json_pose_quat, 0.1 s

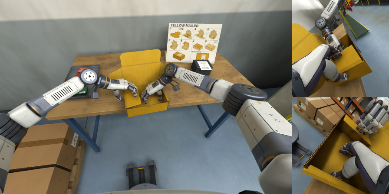R 595 -59 17, 0 1 -100, -20 98 1, 73, tips 17 2 124, 21 90 125, 3 91 125, -12 91 122, -27 91 109. L 558 82 95, 6 -29 -96, -20 94 -29, 62, tips 15 -9 124, 22 -86 125, 4 -85 125, -12 -86 122, -28 -88 109. Base. Head -2 49. Camera 125 -2 581, 66 -2 -75, -3 -100 0
{"right": {"position": [0.595, -0.059, 0.017], "rotation": [0.002, -0.099, 0.995, 0.005], "gripper": 0.073, "thumb": [0.017, 0.002, 0.124], "index": [0.021, 0.090, 0.125], "middle": [0.003, 0.091, 0.125], "ring": [-0.012, 0.091, 0.122], "little": [-0.027, 0.091, 0.109]}, "left": {"position": [0.558, 0.082, 0.095], "rotation": [0.014, -0.103, 0.984, -0.148], "gripper": 0.062, "thumb": [0.015, -0.009, 0.124], "index": [0.022, -0.086, 0.125], "middle": [0.004, -0.085, 0.125], "ring": [-0.012, -0.086, 0.122], "little": [-0.028, -0.088, 0.109]}, "base": [0.000, 0.000, 0.000], "head": [-0.033, 0.850]}

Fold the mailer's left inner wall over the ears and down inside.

{"right": {"position": [0.594, -0.061, 0.006], "rotation": [-0.002, -0.101, 0.995, 0.010], "gripper": 0.070, "thumb": [0.015, 0.004, 0.125], "middle": [0.004, 0.090, 0.126], "little": [-0.028, 0.092, 0.109]}, "left": {"position": [0.560, 0.082, 0.076], "rotation": [0.005, -0.097, 0.993, -0.070], "gripper": 0.060, "thumb": [0.015, -0.012, 0.124], "index": [0.021, -0.084, 0.125], "middle": [0.004, -0.085, 0.126], "ring": [-0.012, -0.083, 0.122], "little": [-0.028, -0.085, 0.109]}}
